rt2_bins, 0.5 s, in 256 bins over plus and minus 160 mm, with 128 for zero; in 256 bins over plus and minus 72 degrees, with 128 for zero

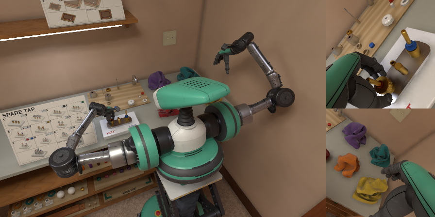R 331 -372 388, 0 0 -100, 100 0 0, 96, tips 15 -12 123, 21 106 124, 4 106 125, -13 107 122, -28 104 102. L 475 292 78, -1 0 -100, -92 39 2, 34, tips 17 -22 124, 25 -71 125, 5 -71 126, -10 -42 56, -22 -41 51. Base. Camera -438 318 920, 69 -29 -66, -39 -92 0

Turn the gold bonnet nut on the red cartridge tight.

0 128 128 128 128 128 128 0 128 128 128 128 128 128 128 128 128 128 128 128 128 128 128 128 128 128 128 127 208 139 127 130 128 128 126 128 129 125 128 128 128 133 129 129 133 128 128 128
